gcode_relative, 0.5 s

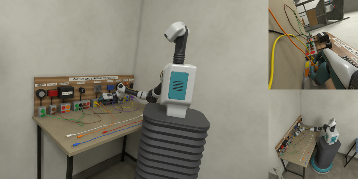R 601 -404 45, 69 -2 -72, 46 78 42, 1, tips 20 35 107, 19 57 108, 7 45 63, -10 43 56, -22 42 51. Base. Camera 108 1040 555, 13 -97 -22, -98 -16 12

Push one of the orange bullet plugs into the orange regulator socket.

G91 G1 X5.3 Y-7.1 Z1.9 A-1.5 B-2.0 C5.1 S0.0
